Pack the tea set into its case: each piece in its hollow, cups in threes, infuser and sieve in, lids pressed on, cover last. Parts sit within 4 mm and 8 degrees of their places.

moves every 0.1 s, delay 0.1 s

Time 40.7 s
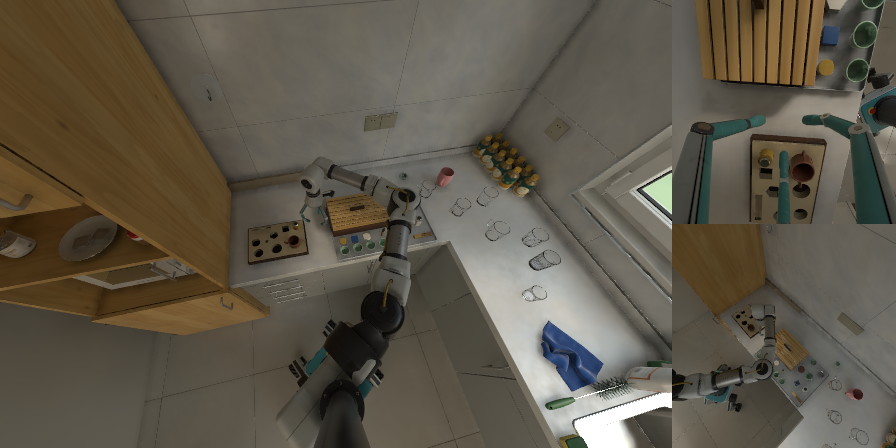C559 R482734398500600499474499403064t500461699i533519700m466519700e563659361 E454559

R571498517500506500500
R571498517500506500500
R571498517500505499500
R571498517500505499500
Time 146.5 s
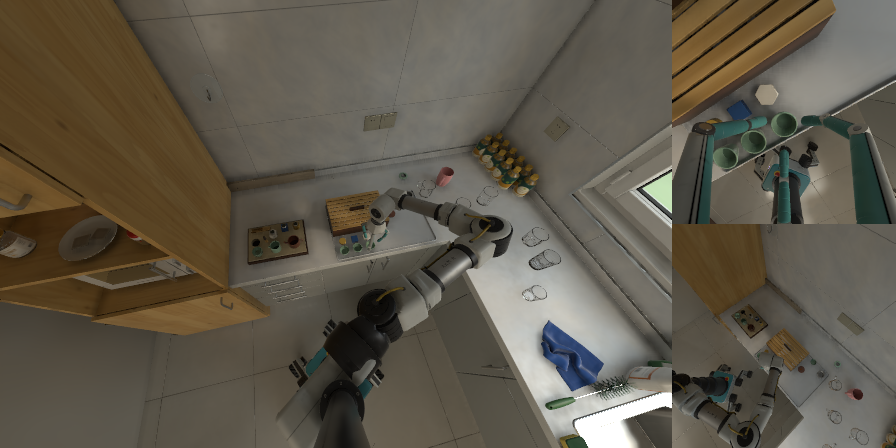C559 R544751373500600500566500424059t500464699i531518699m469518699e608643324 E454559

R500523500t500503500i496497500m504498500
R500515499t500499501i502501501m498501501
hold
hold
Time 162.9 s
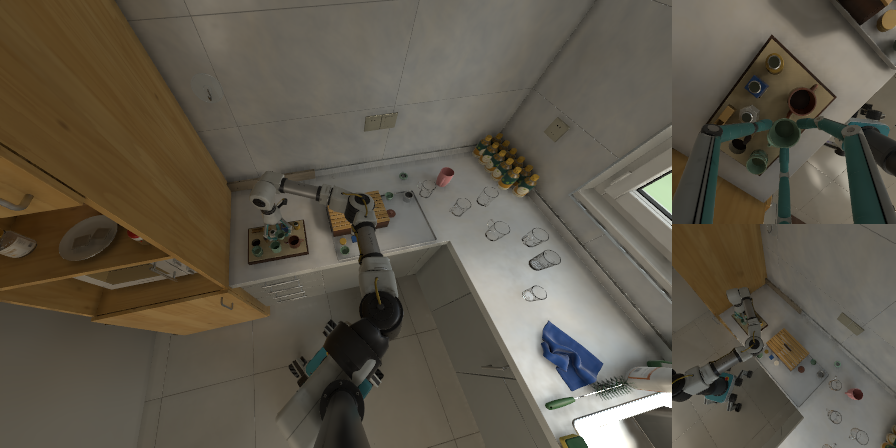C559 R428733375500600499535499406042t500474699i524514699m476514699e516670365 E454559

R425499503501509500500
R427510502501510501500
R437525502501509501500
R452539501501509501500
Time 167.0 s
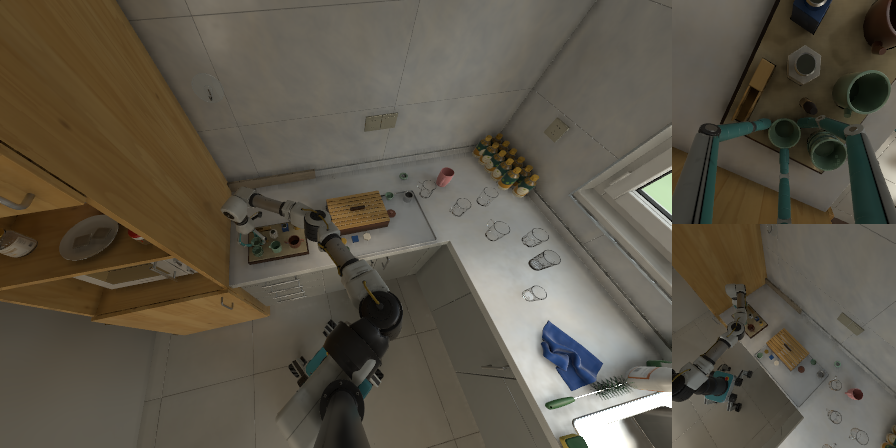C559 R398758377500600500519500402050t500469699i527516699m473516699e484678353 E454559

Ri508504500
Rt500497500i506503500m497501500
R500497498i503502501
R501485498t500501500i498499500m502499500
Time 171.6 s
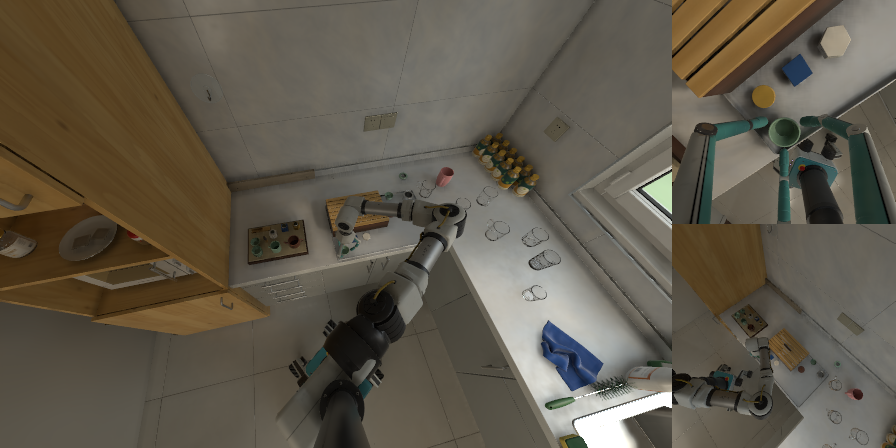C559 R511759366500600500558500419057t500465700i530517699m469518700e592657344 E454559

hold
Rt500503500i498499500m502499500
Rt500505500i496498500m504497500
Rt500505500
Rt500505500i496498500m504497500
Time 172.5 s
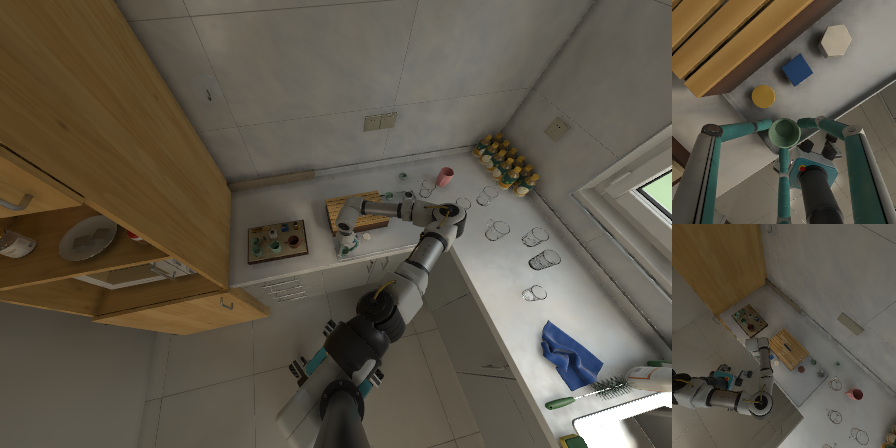C559 R511759366500600500558500419044t500473700i525515700m475515700e592657344 E454559

R497480499t500509497i488493496m511493496
R486469500500501500500t500512497i485491496m514491496
R472462501500503500500
R454463503500505500500i486492496
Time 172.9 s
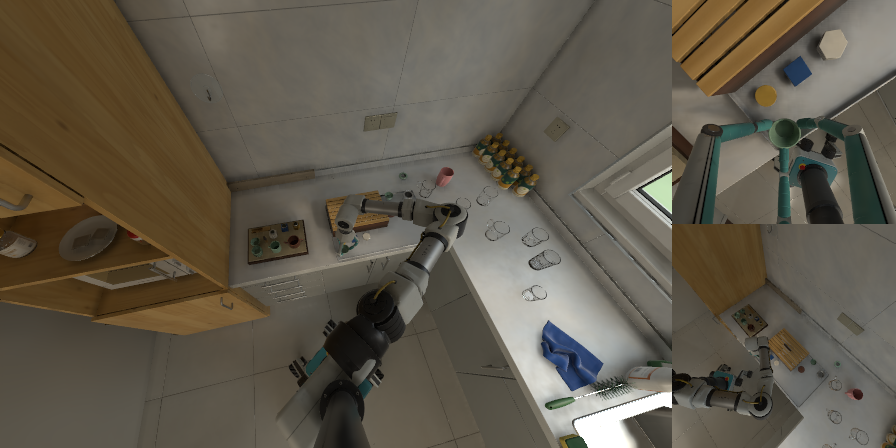C559 R509753366500600500558500418041t500474699i524514699m476514699e591657345 E454559

R441469505500507500500e458520530
R433476505500507499500
R429481505500507499500
R428485505500507500500
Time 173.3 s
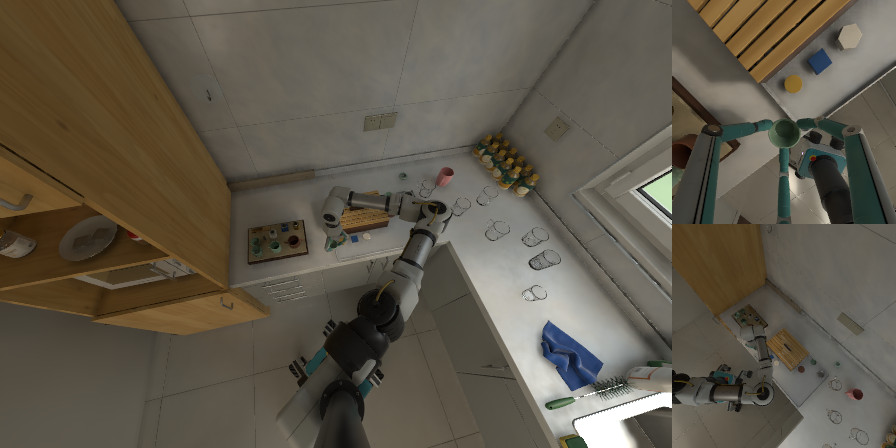C559 R491744368500600500552500415041t500474699i524514699m476514699e575664355 E454559

R427487505500508500500
R427488505501508500500
R427487505501508500500
R427488505501507500500
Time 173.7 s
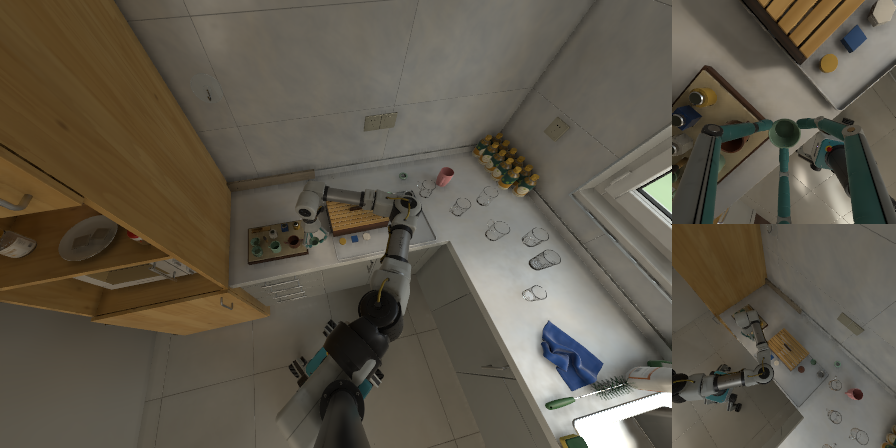C559 R468740370500600499545499411041t500474699i524514699m476514699e553669363 E454559

R427488506501507500500
R427488505501507501500
R427488505501508501500
R427488505501508501500e430496499
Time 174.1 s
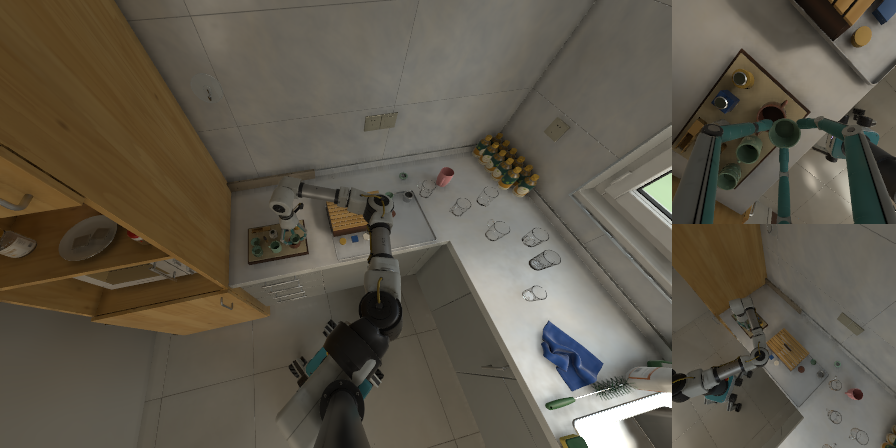C559 R446737372501600499537499407041t500474699i524514699m476514699e531671366 E454559

R427488505501508500500
R427489506501507500500
R427492506501507500500
R429499506501507501500
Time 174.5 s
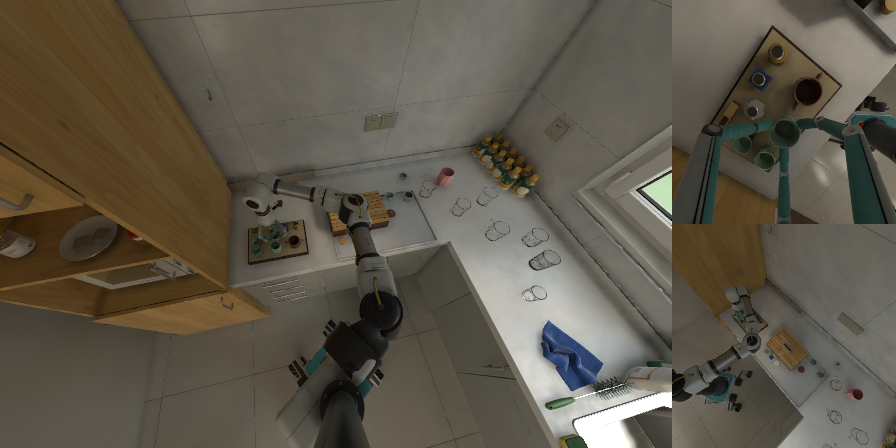C559 R423734375501600499529499404041t500474699i524514699m476514699e507669363 E454559

R432509505501507501500
R443523503501507501500
R457534502501506501500
R474536501501505501500
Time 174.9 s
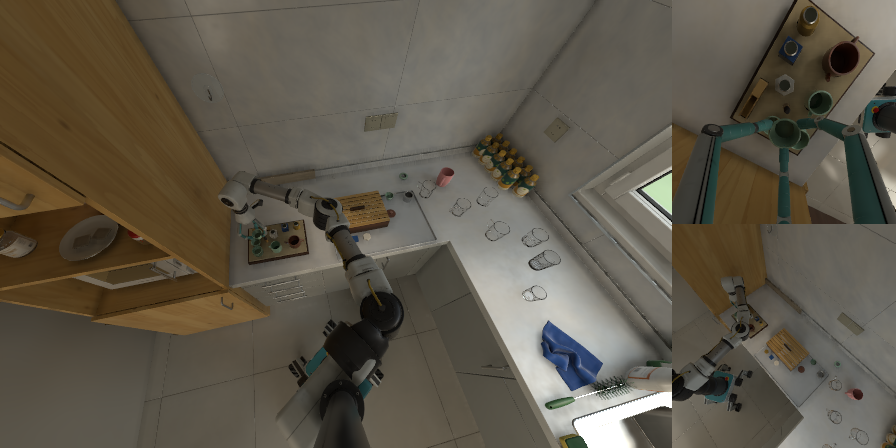C559 R402737377501600499522499402041t500474699i524514699m476514699e487669356 E454559

R487532501
R495521500
hold
R500503499501500501500
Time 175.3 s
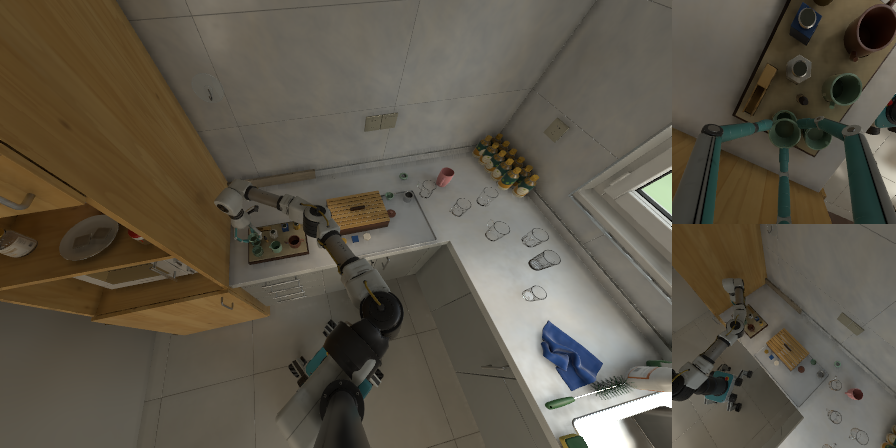C559 R398747377500600499519499402041t500474699i524514699m476514699e484673353 E454559

hold
hold
R501499498
hold
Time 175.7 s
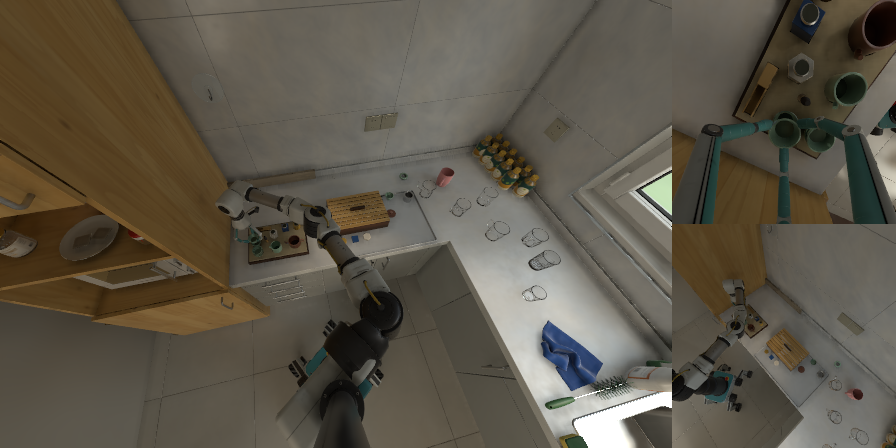C559 R397748378500600500519500402041t500474699i524514699m476514699e484673354 E454559

Rt500510498i485493496
hold
R500501498
R500503498
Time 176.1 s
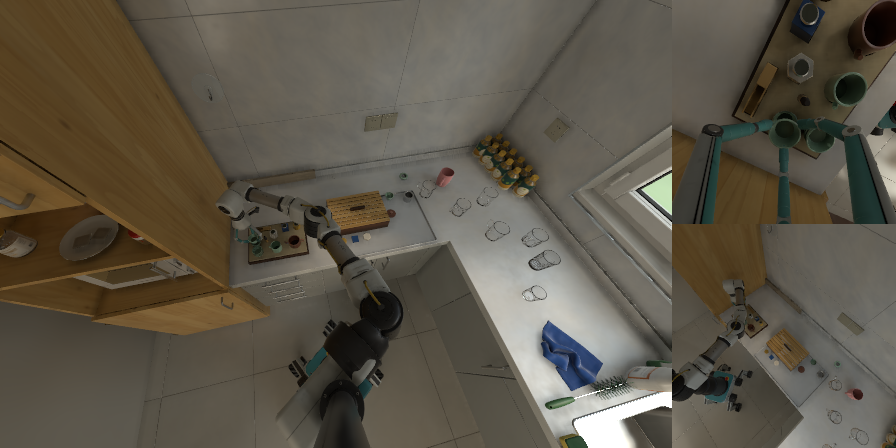C559 R398748377500600500519500402041t500475699i523515699m476514699e484673354 E454559

R500504498
R501504498
R501509498i486491496m515492496
R501513499
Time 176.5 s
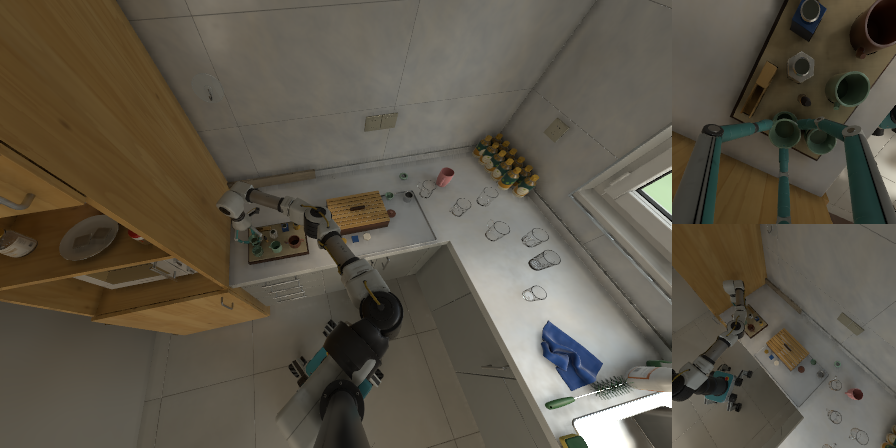C559 R398750377500600500519500402041t500475699i523515699m476514699e484674354 E454559

R500515499
R500513499
hold
R501504498
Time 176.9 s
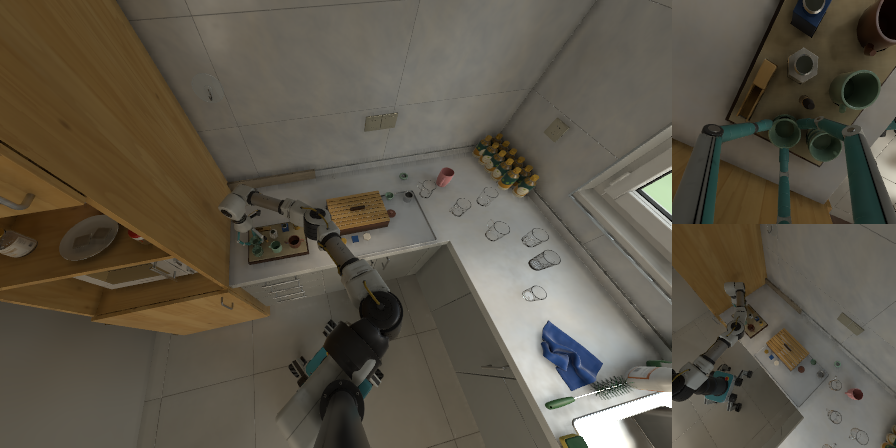C559 R398755377500600500519500402041t500474699i524514699m476514699e484676353 E454559

hold
hold
R500499498500500499500t500507498i489494497m510494497
Rt500502499i496498499m503498499
Rt500499500i501500500m499500500
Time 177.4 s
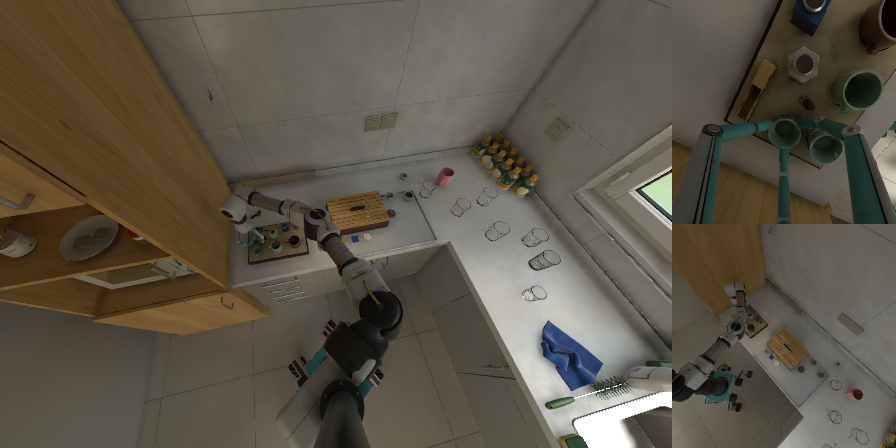C559 R397755377500600500519500402041t500474699i524514699m476514699e483676353 E454559

Rt500499500i501501500m499501500
R500499499t500499500i502501500m499501500
Rt500498500i502501500m498501500
Rt500494500i505503500m495503500
Rt500492500i506503500m494504500
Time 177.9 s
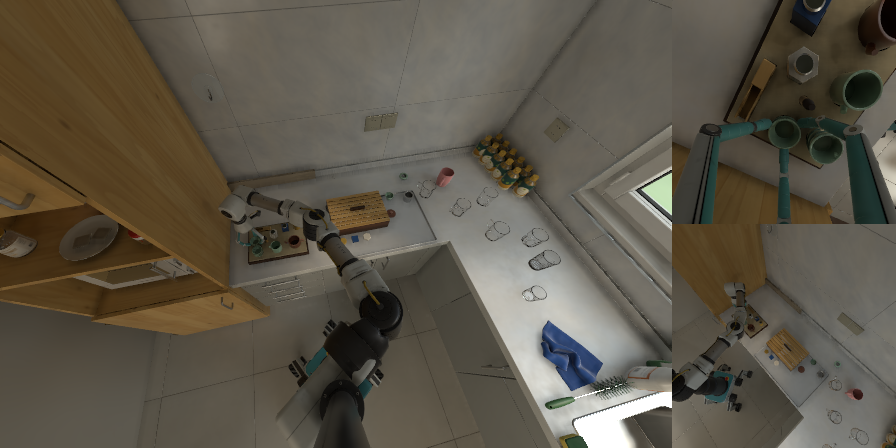C559 R398755377501600500519500402047t500471699i526516699m474515699e483676352 E454559

hold
Rt500497500
R501496498
R502485499
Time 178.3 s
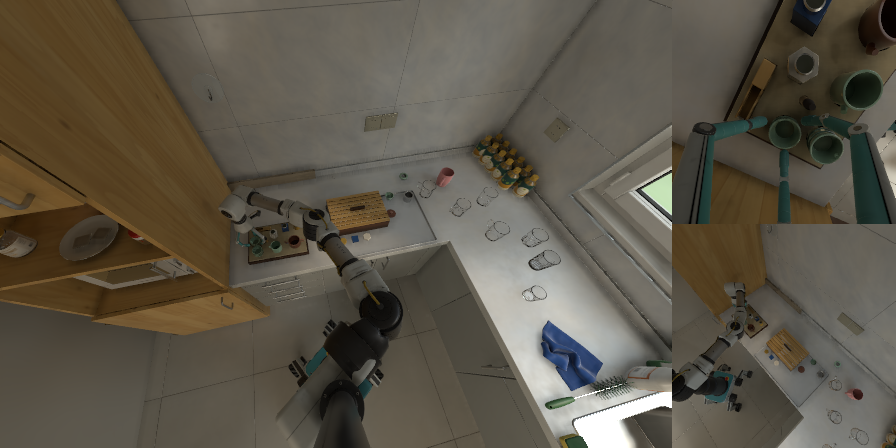C559 R397755377501600500519500402060t500464699i532518699m469519699e483676352 E454559

R505470500
R517457503
R532452506
R549461511
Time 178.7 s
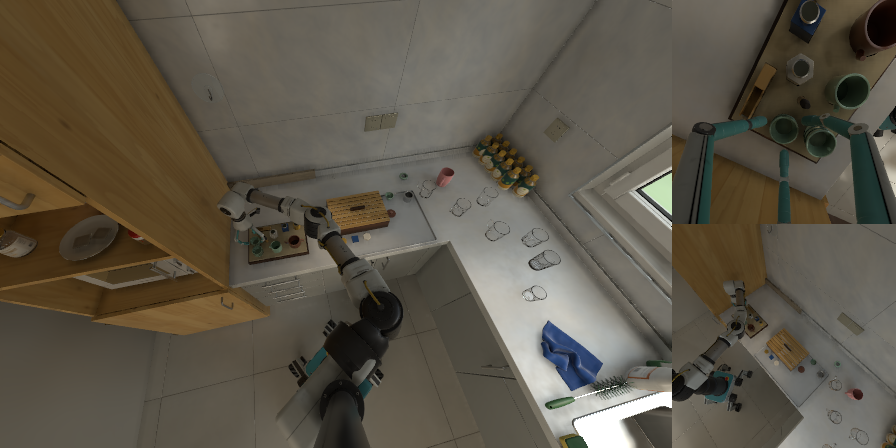C559 R400747378500600500519500402060t500464699i532518699m469519699e489672356 E454559

R562475514
R570489516
R573499516
R573505516
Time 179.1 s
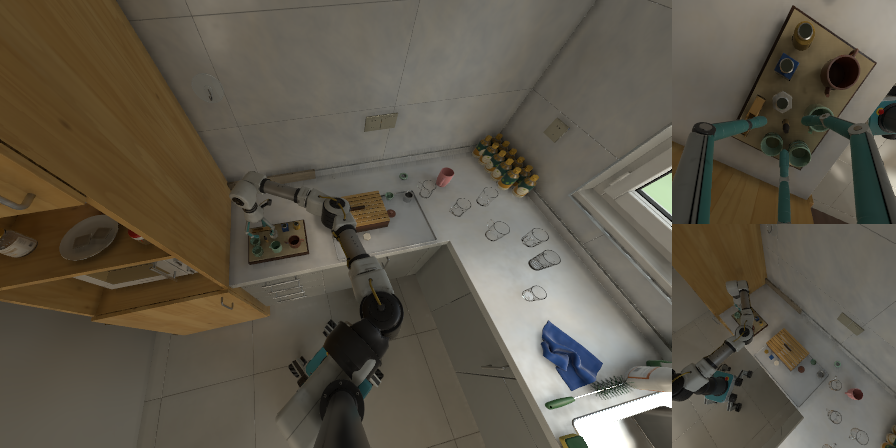C559 R419739383500600500519500402060t500464699i532518699m469519699e509671364 E454559

R570508515
R560507513
R548506509
R530503505
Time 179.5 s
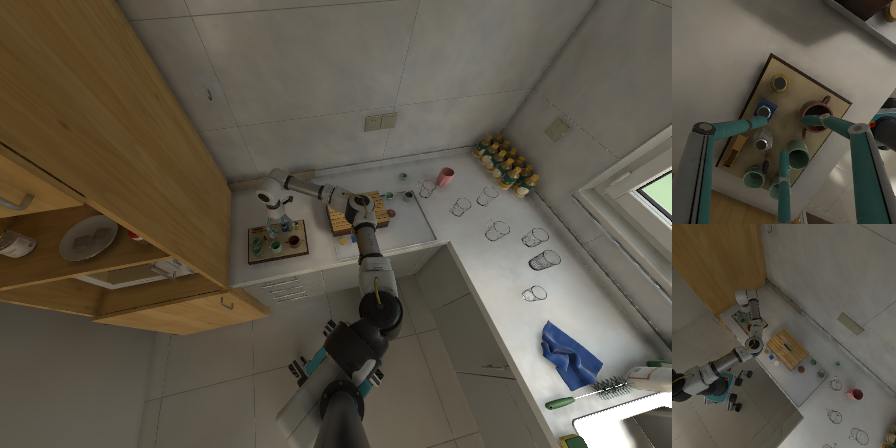C559 R439742388500600500519500402060t500464699i532518699m469519699e528672366 E454559

R516501502
hold
hold
hold
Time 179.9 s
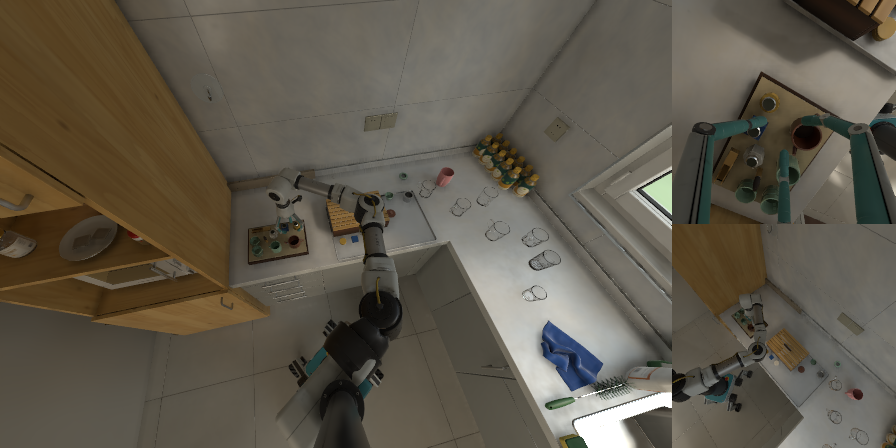C559 R445742389500600500519500402060t500464699i532518699m469519699e531672366 E454559

B500499501
B497491508
B492477521
B488462534
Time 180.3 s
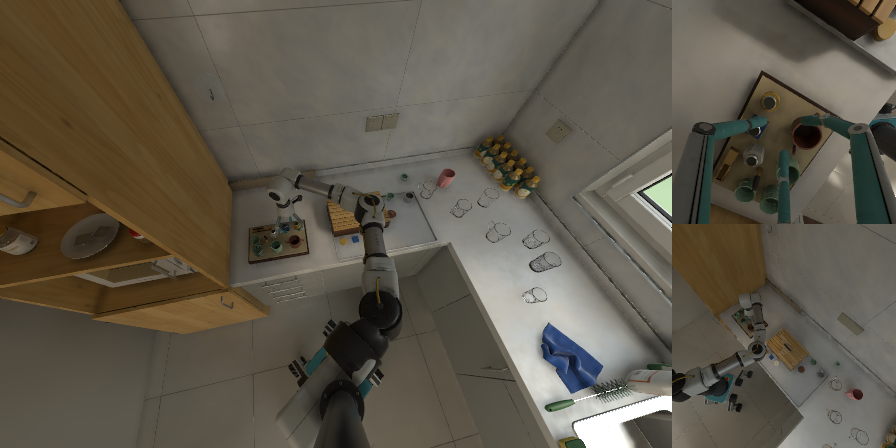C559 R447742391501600500519500402060t500464699i532518699m469519699e534672368 E454559

B486452542
B485450544
B486456540
B490469530
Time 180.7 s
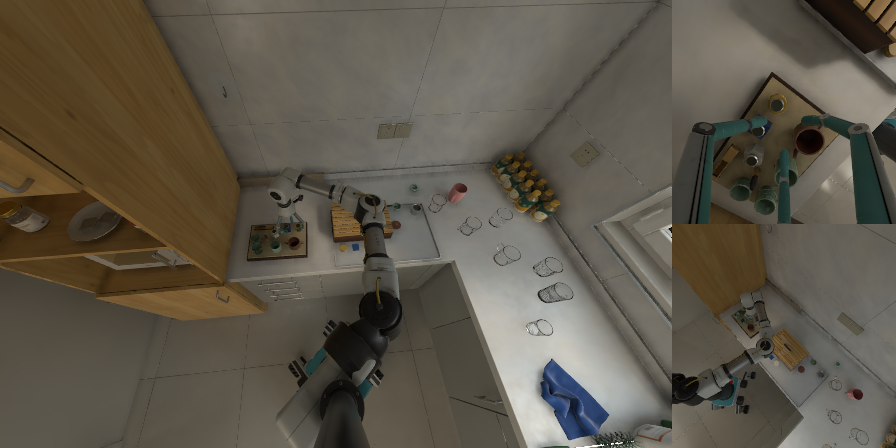C560 R446743390500600499519499402060t500464699i532518699m469519699e531672366 E454559

B495486515
hold
hold
hold
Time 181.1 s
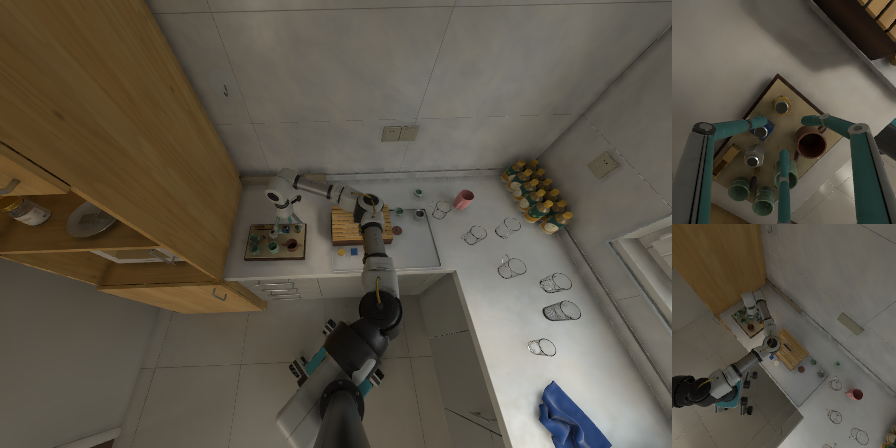C560 R443742387500600500519500402060t500464699i532518699m469519699e528671364 E454559

hold
hold
hold
hold
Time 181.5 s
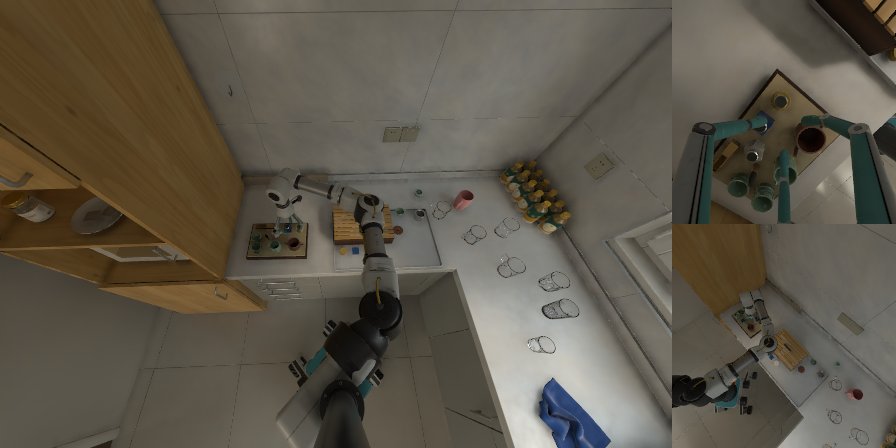C559 R445742389501600500519500402060t500464699i532518699m469519699e531672366 E454559

hold
hold
hold
R508489500
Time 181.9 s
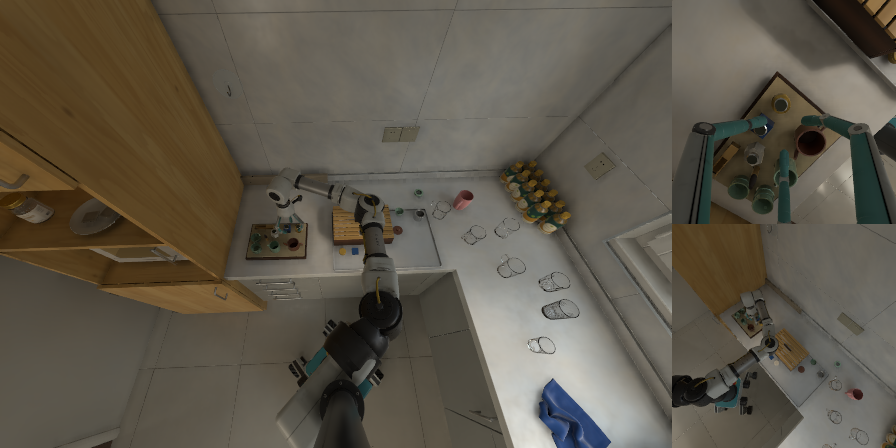C559 R445742389500600500519500402060t500464699i532518699m469519699e531672366 E454559

R518480503
R536477508
R551480511
R562487514
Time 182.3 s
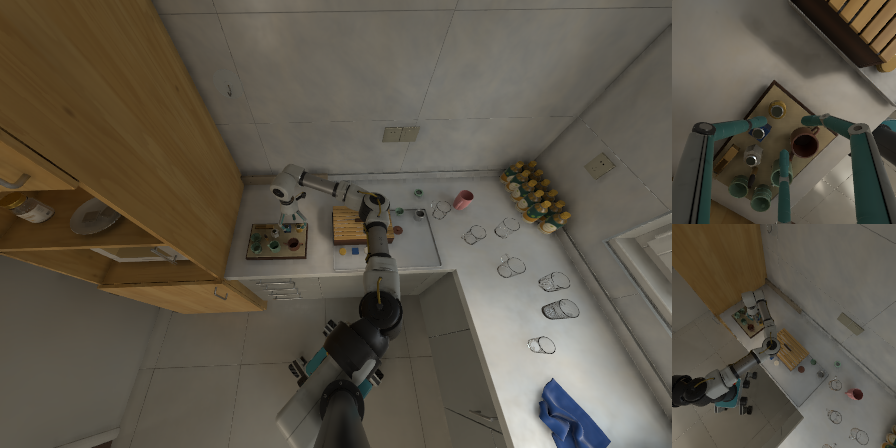C559 R454737391500600500519500402060t500464699i532518699m469519699e539669366 E454559

R568493515
R570496516
R571496516
R571496516
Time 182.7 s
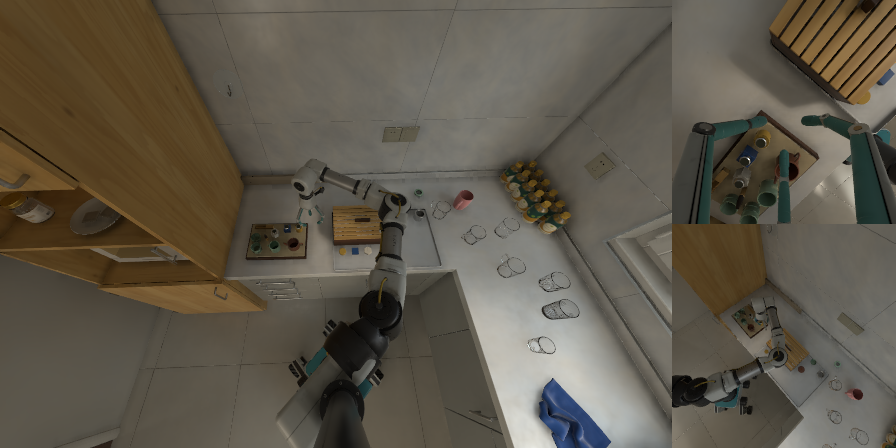C559 R475735397500600500519500402060t500464699i532518699m469519699e557666362 E454559

R571497516
R571497516
R571497516
R570497516
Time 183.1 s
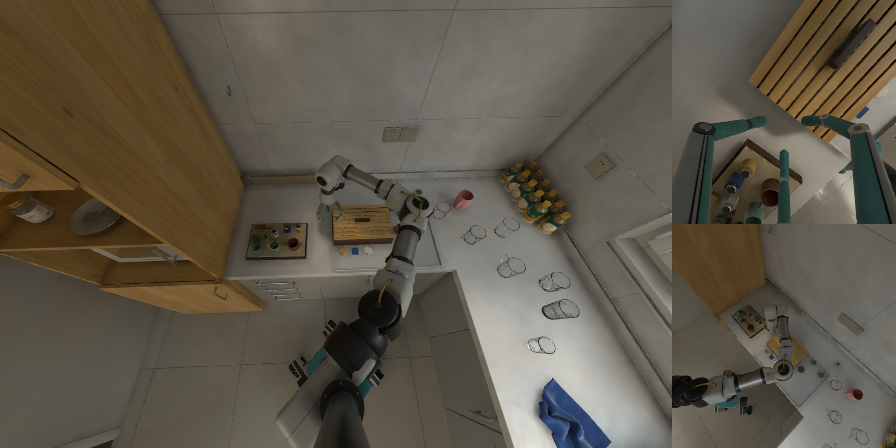C559 R497735402500600500519500402060t500464699i532518699m469519699e574663356 E454559

R571496516
R570497516
R571496516
R571497516
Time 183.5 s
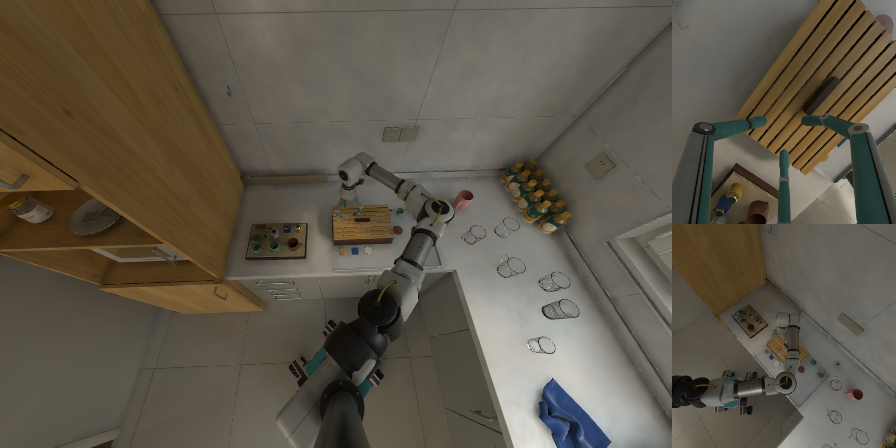C559 R519735408500600500519500402060t500464699i532518699m469519699e586658348 E454559

R571496516
R571497516
R570496516
R571497516
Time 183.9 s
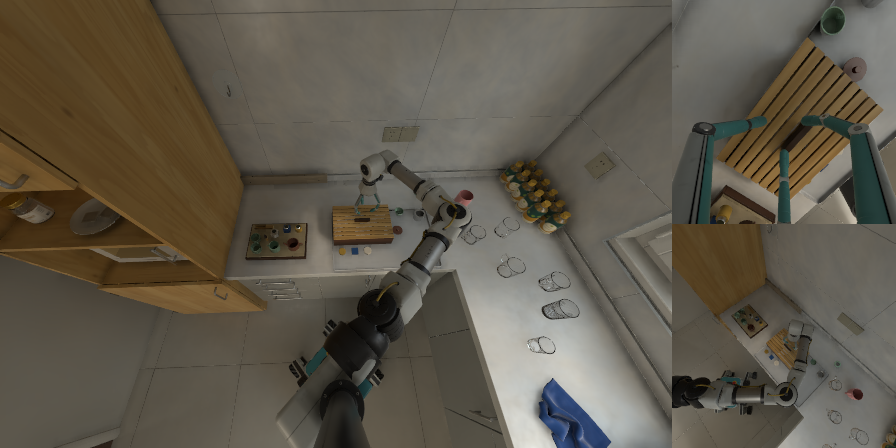C559 R541734414500600500519499402060t500464699i532518699m469519699e594653341 E454559

R571497516
R571497516e512496488
R571499515501500500500
R569504515
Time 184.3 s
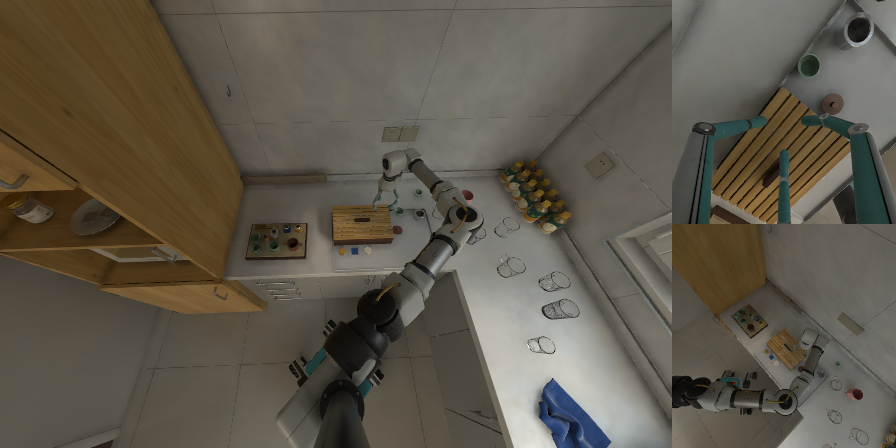C559 R564734419500600500519500402060t500464699i532518699m469519699e599650337 E454559

R568511515
R560523513
R551534511
R535539507
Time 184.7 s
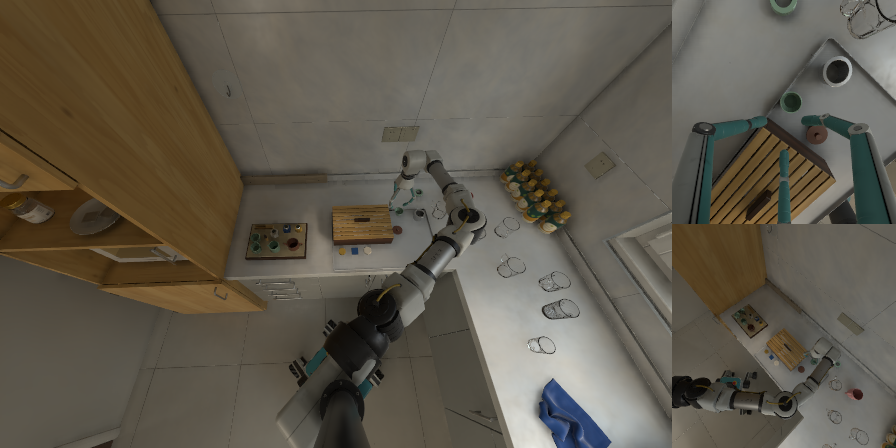C559 R583740424500600500519500402060t500464699i532518699m469519699e599651336 E454559

R521535504
R510524500
hold
hold
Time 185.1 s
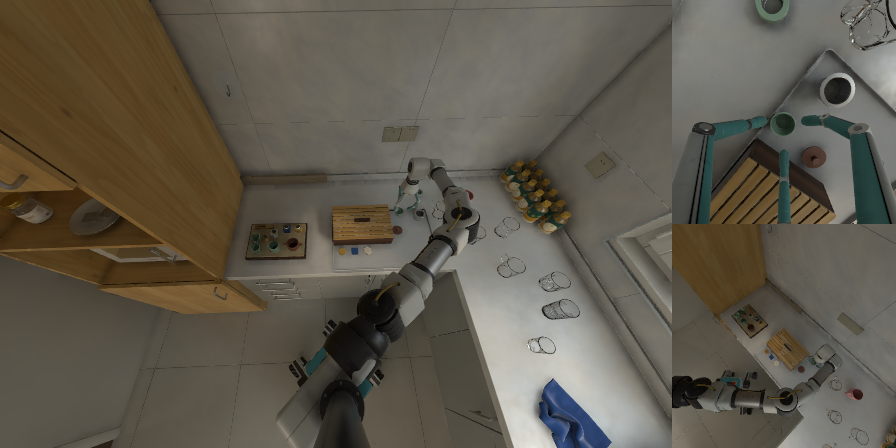C560 R588749425500600500519500402060t500464699i532518699m469519699e597652338 E454559

hold
hold
R498510498
R497520499t500504499i494497499m506496499
R496526499t500501500i499499500m501499500
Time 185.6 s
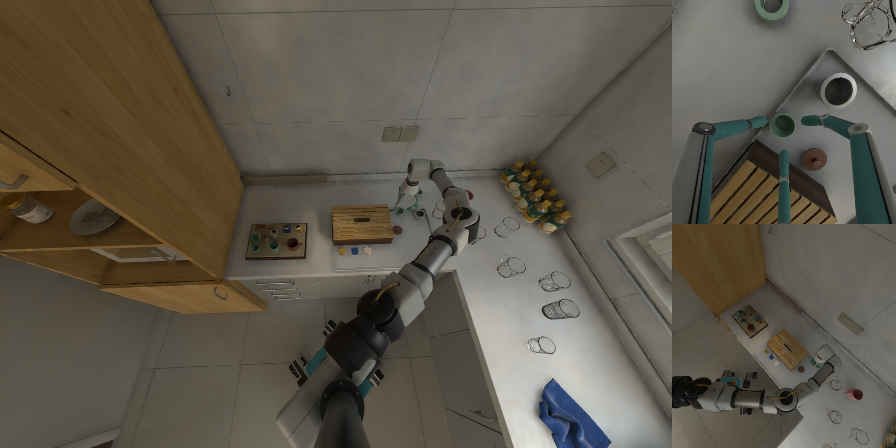C559 R588751425500600500519500402060t500464699i532518699m469519699e597653339 E454559

R497523499t500504500i495497500m505497500
R499515498t500499501i502501501m498501501
hold
hold
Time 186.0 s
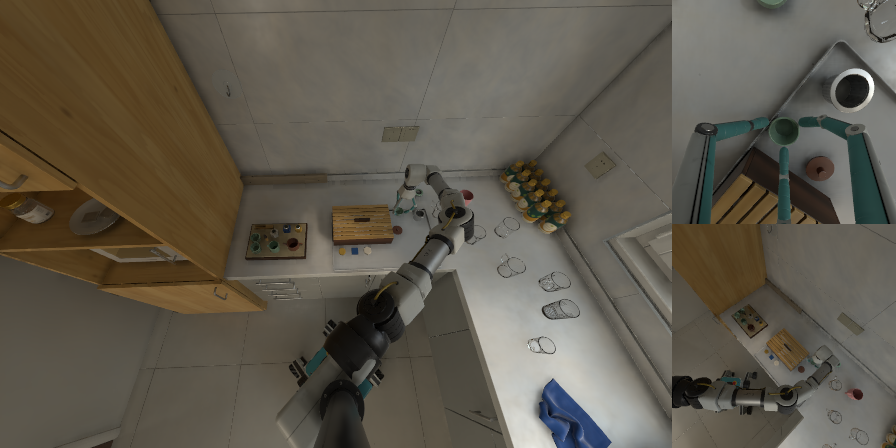C560 R588759425500600500519500402054t500466699i529517699m472516700e595655340 E454559

Rt500499500
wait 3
R500498498
R501497498
hold
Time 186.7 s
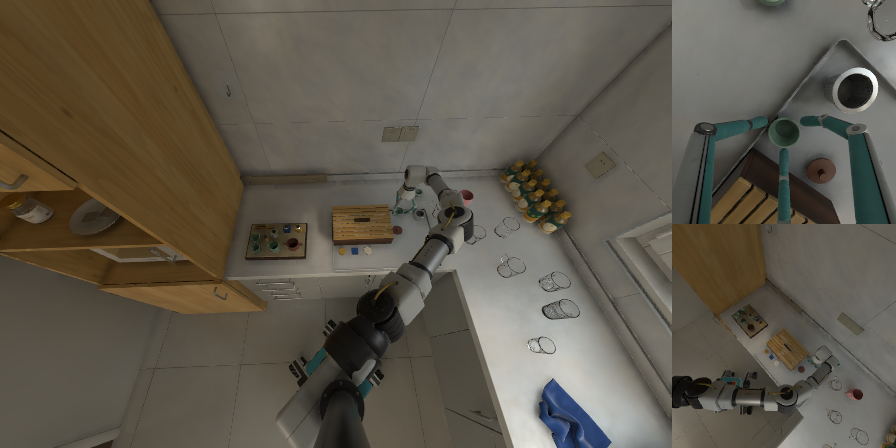C560 R588759425500600500519500402057t500465700i530517700m470517700e595655340 E454559

hold
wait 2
Rt500505500i495497500m505497500
hold
Rt500505500i495497500m505497500
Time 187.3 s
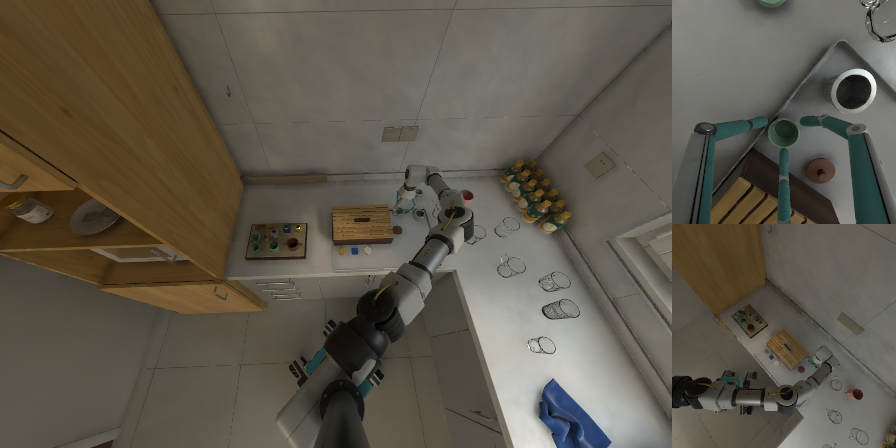C560 R588759425500600500519500402051t500468700i528516700m473516700e595655340 E454559

Rt500505500i495497500m505497500
Rt500501500i495497500m501499500
Rt500504499i495497498m505497498
Rt500508498i490494497m511494497
Rt500512496i486492495m516491495
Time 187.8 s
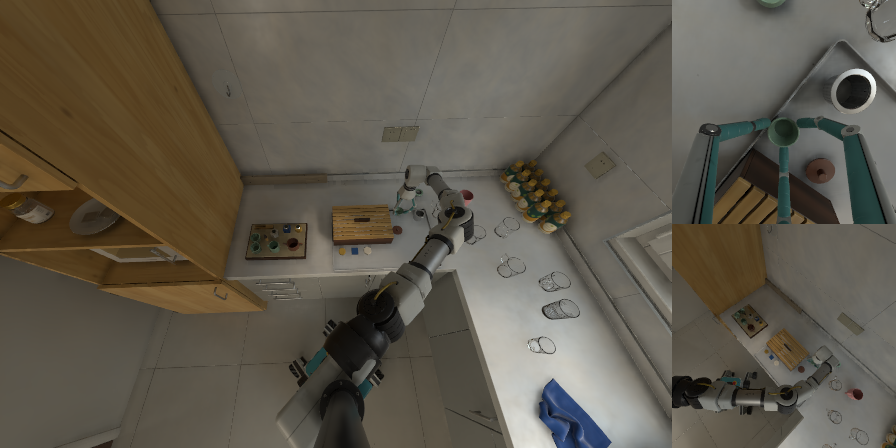C560 R588759425500600500519500402045t500470700i524514700m475514700e595655340 E454559

R499493498t500511497
R499484498m514491496
R499469498
R497453497500501500500
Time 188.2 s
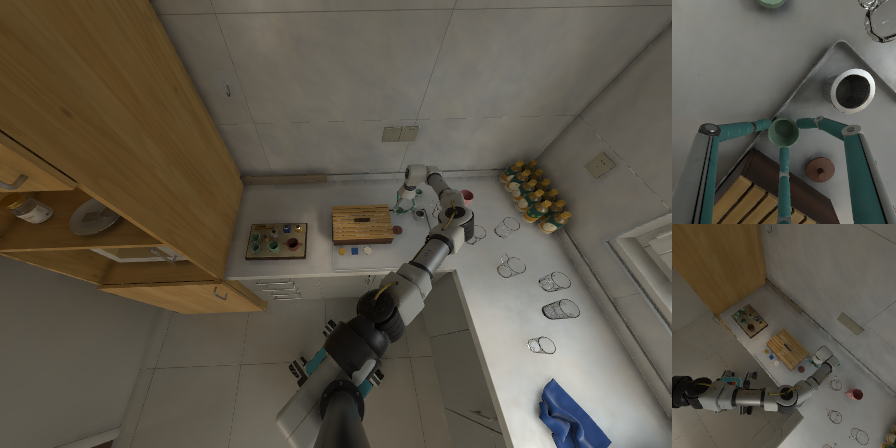C560 R588757425500600500519500402042t500472699i524514699m477514699e596654339 E454559

R490441496
R479435493500502500500
R464441490e504497496
R449452487500502500500
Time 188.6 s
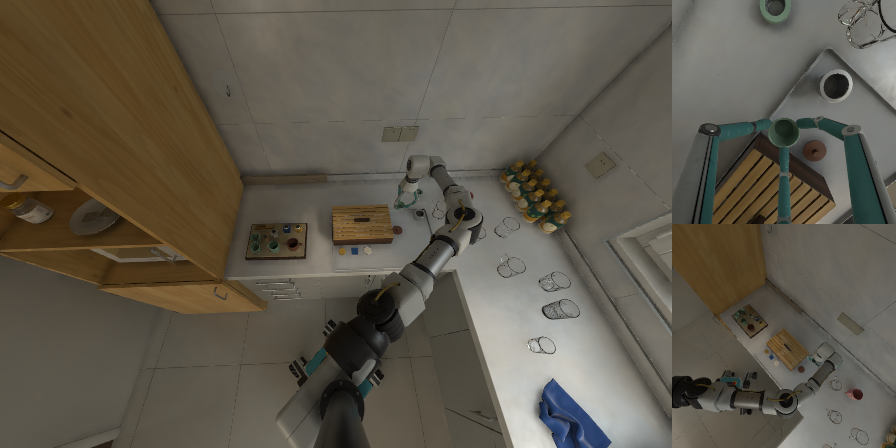C560 R584739424500600501518500402042t500472699i524514699m477514699e599649335 E454559

R437467484
R431480483499502500500
R427490482499502500500
R426496482
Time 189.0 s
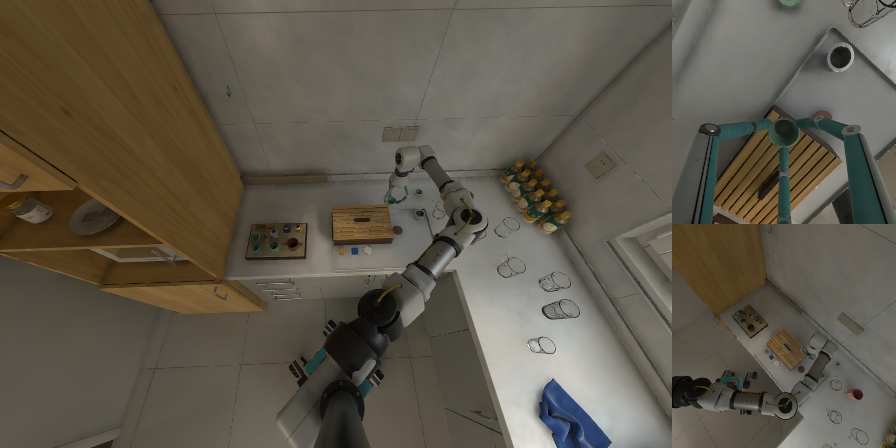C559 R562729420500600500515500401042t500472699i524514699m477514699e598650337 E454559

R426499481500502500500
R425500481500502501500
R425500481
R425500481499502501500
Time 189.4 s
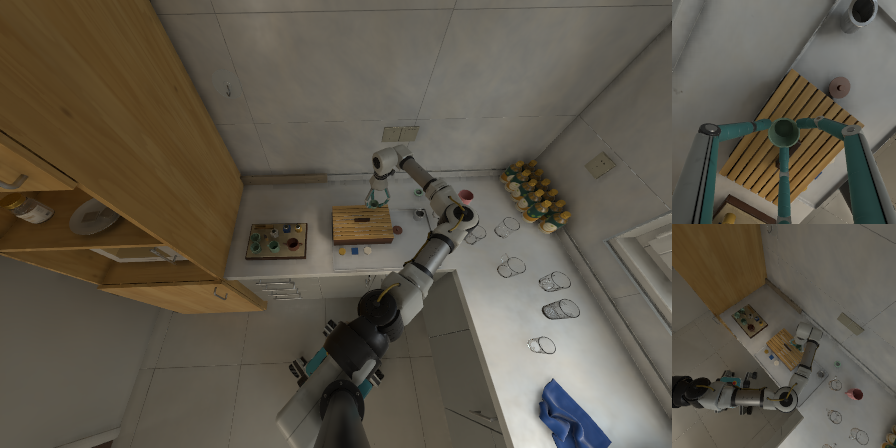C560 R542729415500600500513500401042t500472699i524514699m477514699e593653342 E454559

R425501481
R425500482500502500500
R425500481500502500500e463514526
R425500481
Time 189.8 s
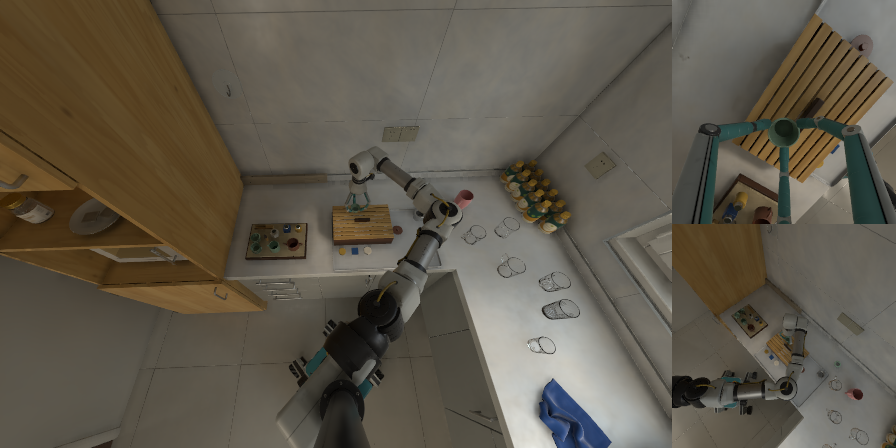C560 R518730409500600500512500401042t500472699i524514699m477514699e583659350 E454559

R425500481500502500500i486493496
R425500481
R425500481
R425500482501502501500
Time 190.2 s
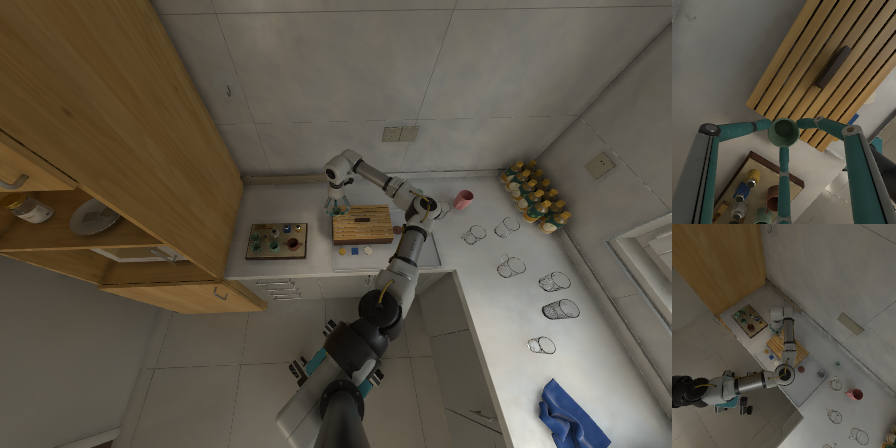C560 R495731404500600500510500400042t500472699i524514699m476514699e568663358 E454559

R425499482501502501500
R425500482
R425500481500502500500
R425500481
